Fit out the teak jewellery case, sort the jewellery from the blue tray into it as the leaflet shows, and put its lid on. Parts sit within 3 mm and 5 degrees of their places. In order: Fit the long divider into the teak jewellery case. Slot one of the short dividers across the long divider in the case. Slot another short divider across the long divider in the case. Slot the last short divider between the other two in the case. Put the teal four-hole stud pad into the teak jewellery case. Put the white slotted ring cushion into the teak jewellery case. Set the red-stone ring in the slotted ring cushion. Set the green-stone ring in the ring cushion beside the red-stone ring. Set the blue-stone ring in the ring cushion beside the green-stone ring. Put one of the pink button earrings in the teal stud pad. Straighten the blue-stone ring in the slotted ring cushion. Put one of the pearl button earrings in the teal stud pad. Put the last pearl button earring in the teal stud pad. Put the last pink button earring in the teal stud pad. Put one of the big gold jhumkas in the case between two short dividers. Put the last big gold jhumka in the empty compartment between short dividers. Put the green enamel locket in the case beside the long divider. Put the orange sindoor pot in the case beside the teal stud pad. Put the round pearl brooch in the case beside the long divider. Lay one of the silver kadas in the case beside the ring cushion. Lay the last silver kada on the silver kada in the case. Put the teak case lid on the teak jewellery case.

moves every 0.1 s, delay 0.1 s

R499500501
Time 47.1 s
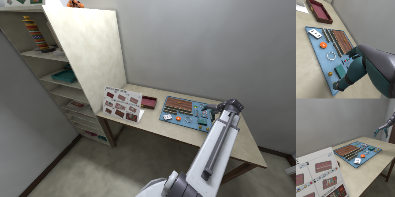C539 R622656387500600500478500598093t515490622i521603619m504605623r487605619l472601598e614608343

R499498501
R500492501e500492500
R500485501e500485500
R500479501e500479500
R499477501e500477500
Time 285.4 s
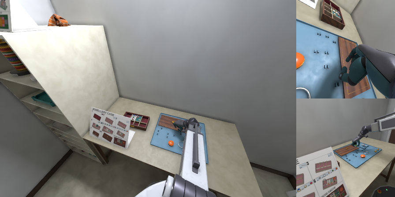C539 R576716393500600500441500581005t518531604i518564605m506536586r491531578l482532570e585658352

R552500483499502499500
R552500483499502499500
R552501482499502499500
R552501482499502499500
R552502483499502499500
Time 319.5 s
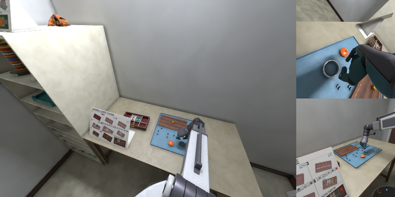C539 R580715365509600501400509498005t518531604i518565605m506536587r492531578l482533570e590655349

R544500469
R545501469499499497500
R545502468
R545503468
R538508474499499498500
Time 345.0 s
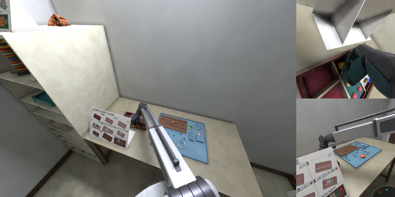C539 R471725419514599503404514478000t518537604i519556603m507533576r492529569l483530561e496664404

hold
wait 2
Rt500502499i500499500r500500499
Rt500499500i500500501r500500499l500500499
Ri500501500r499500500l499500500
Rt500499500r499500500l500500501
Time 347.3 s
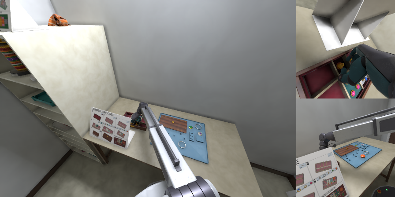C539 R474720419514599503403514480013t517526605i517570605m506536586r492531578l482532570e498660404

R544489498500513501500t499493501
R552497498500516501500
R554500498500516501500
R554500498500516501500
R554500498500516501500
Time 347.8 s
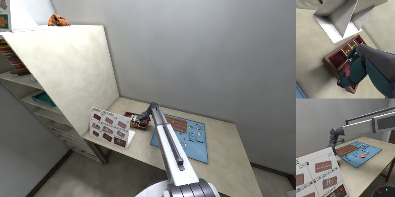C539 R498715417512599500401512505025t516517607i517579605m506536587r492531578l482532570e520656396

R554500498500516501500
R553500498500516500500
R554501498500516500500
R554501498500516500500
R553500498500516501500
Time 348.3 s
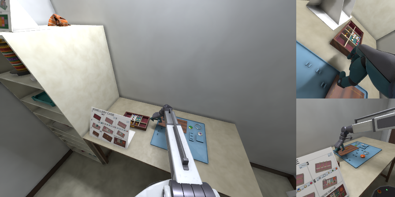C539 R527715415509600497407509535025t516517607i517579605m506536587r492531578l482532570e545656388

R553500498500516501500
R554500497500516500500
R554500497501516500500
R553500498501516500500
R553500498500516500500
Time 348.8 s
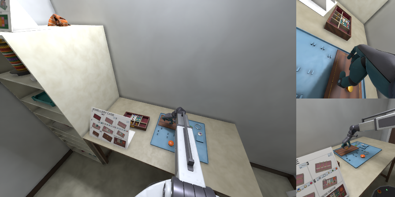C539 R556715413505600496421507562025t516517607i517579605m506536587r492531578l482532570e568656379

R553500498500516500500
R553500498501516500500
R553500498501516500500
R553500498501516500500
R553500498501516499500
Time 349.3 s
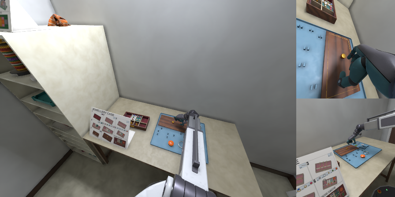C539 R584715411502600495443505582025t516517607i517579605m506536587r492531578l482532570e589656372

R554500498501516499500
R553501498501516500500
R552503498501516500500
R545508499501514499500
R533516499501510499500
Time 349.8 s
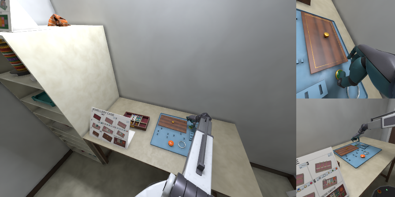C539 R610716409500600497468503595025t516517607i517579605m506536587r492531578l482532570e609658366

R521518500500507499500
R511513500
R504506501500501499500
R501502501
hold
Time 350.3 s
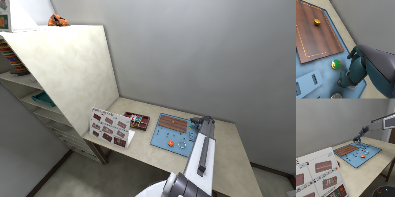C539 R621723408501600498479503598025t516517607i517579605m506536587r492531578l482532570e616663365

R499500501500500500500
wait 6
R499500501
hold
hold
hold
R494504500
R490508500
R489513500
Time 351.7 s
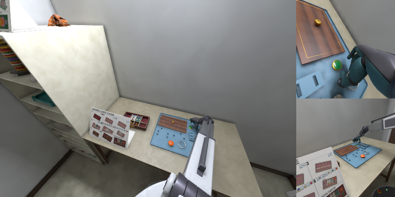C539 R619724408501600498479502598025t516517607i517579605m506536587r492531578l482532570e615664365

R491518500
R495519501
R498516501
R499512500
R500507500
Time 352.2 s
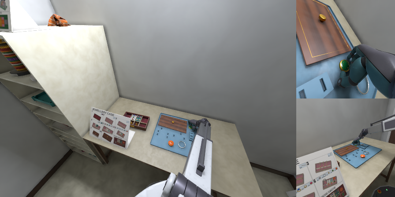C539 R616732408500600498479502598025t516517607i517579605m506536587r492531578l482532570e612671365

R500503501
R500501501
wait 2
Rt500503499i500496500
Rt501504498i500495500
Ri500495500
Rt501504498i501495500
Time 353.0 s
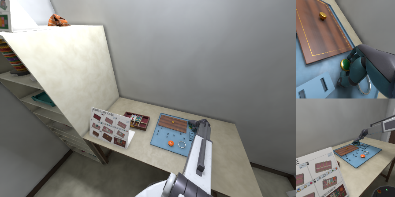C539 R617734408501600498479502598022t516519606i517576605m506536587r492531578l482532570e612673365

Rt501504499i501495500
Rt500501500i500499500
Rt500502500i500497499m500499498r500500498l501500499
R499501500t500503499i500496498m500498496r500499496l501499496
Rt500504499m500498496
R500501501m500498496r500499496l501499496
R500501501m500498496r500499496l501499496
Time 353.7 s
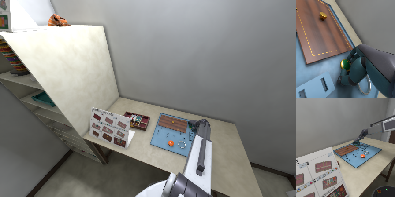C539 R617734408501600498479502598016t517522604i517573605m506534583r492530575l482531567e612673365

Rm500499496r500499496
Rm500499496r500499496l501500497
hold
Rm501500497r500500497
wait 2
R500498501
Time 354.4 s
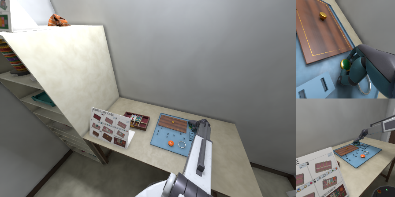C539 R617734408501600498479502598016t517522604i517573605m507533576r492529570l483531561e612673365

R500494500r499500498
R499483500
R498473498
R496469484499499500500
R493473469
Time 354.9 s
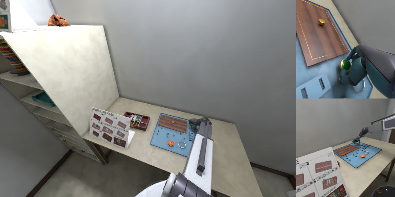C539 R616727408501600498479502598015t517522605i517573605m507533576r492529569l483531561e611667364

R490489458500499500500
R489506455
R492520469
R496526487
R499521498
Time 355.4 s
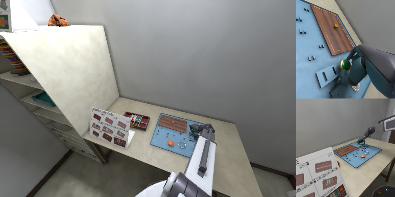C539 R612725388501600498477502597015t517522605i517573605m507533576r492529569l483531561e606664346

R500511501
hold
hold
Rt500503499
Rt500501500i500499500r500500499
Rt500499500i500501500r500500501l500500501
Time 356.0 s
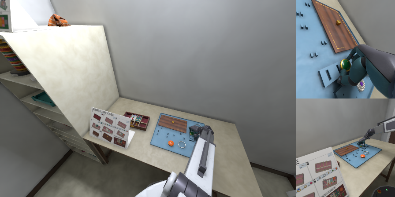C539 R612730388501600497477503597015t517523604i517573605m507533576r492529569l483531561e606668346

Rr499500500l499500500
Ri500501500r500500499l501500500
Rt500498501i500501500r500500499l501500500
Rt500497502i500502500l501500500
hold
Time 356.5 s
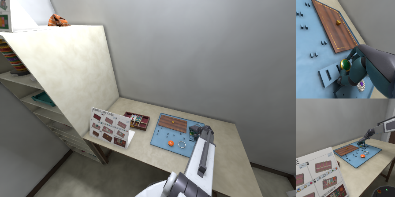C539 R612730388501600497477503597018t517521605i517575605m507533576r492529569l483531561e606668346

Rm500501503r500501502l500500502
Rm499502507r500501503
Rt500500499m499502508r500500505l500500502
Rm499502507r500500505l500500502
Rr500501505l500502507
Rt499500500m500501503
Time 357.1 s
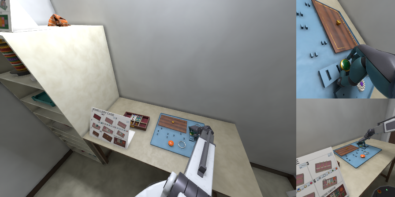C539 R612730388501600497477503597021t517519606i517576605m506535583r492529573l483531563e606668346

Rl500501506
hold
R500497500
R500492500
R499482501
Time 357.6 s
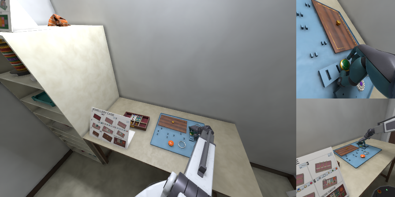C539 R612729388501600497477503597022t516519606i517576605m506536586r492531578l482532570e606668346

R499474501
R499471500
R500475500
R500485501
hold
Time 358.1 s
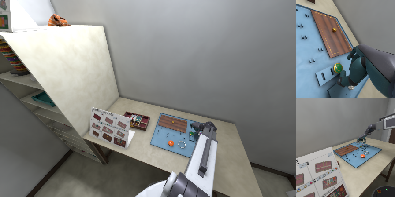C539 R612716388501600497477503597022t516519606i517576605m506536586r492531578l482532570e606657345

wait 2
Rt500499501i499502502
Rt501495507i498508509
Rt503486513i498517514
Rt500477514i499521511
Rt496477509i501516505
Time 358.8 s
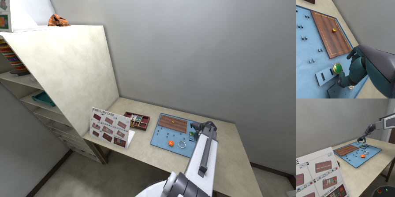C539 R612715388501600497477503597031t517514612i515585614m506536587r492531578l482532570e606657345

Rt498485504i501508501
Rt501492501i501505499
hold
Rt499498500
R500499501500497500500t498505500i500498501
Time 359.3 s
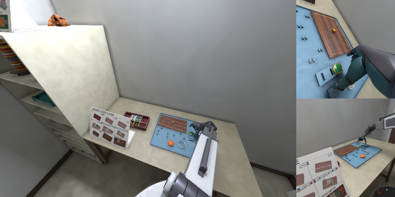C539 R612715388501600497477503597063t517491622i516602619m506536587r492531578l482532570e606656345

R500498502500492500500t498509500i500494502
R500498502500485500500t499512500i499491503
R501499503500479500500t499511500i499490503
R502500503500473501500t500511500i500489502
R502501504500469501500t500511500i500489502
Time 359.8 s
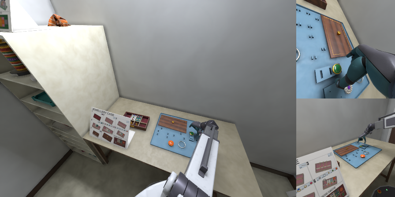C539 R612715388501600498458502591048t515502622i515594621m506536587r492531578l482532570e611656348

R502500504501467501500t500509500i500489501
R501500504500466501500t500506500i500491501
R501502504500469501500t500505500
R501505504500475501500t500501500i500499500
R501508503499482501500t500496500i500496500m500500498r500500498l500500499
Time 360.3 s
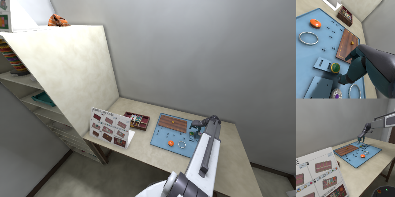C539 R613715390501600500414501552029t515514622i515580623m506536587r492531578l482532570e622657361

R500509502499489501500i500504500m500501500r499500500l500501500
R500507501500494500500t500500499i500501500
Rt500503500i500503500m500500501
Rt500506499i500498500m500499499r500500498l501500500
Rt500501500i500503500m500500501r500500499l500500501
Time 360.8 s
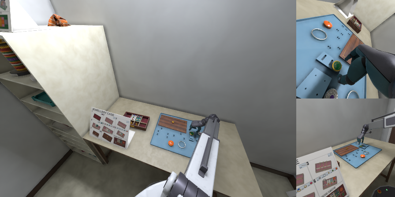C539 R613718391500600501406500534032t515512622i515581623m506537586r491531578l482532570e625661367

Rt500502500i499500500
Rt500499500m500500501l500500501
Rt500503500i500497500m500499499r500500499l501500499
Rt500499500i500503500m500500499r500501500l501500501
Rt500501500i501500500m500501500
Ri500501500m500501500r501500500l500500501
Rt500505499i500495500m500499497r500499497l501500498
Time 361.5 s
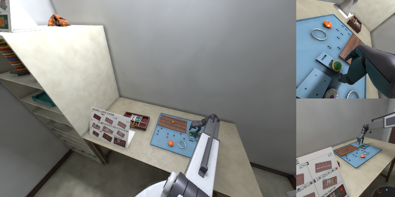C539 R613718391500600500406500534028t515516622i515581623m506537586r491532578l482532571e625661367

Rt500501500i500499500m500499500r500499499l500501500
Ri500501500m500500501
Rt500503500i500498500m500499499r500499498l501500499
R498503499t500499501i500499500m500500501r500500501l501500501
R496507495t500501500i500499500m499500500r500500499
R495512494t500504499i500496500m500499497r500500497l501500498
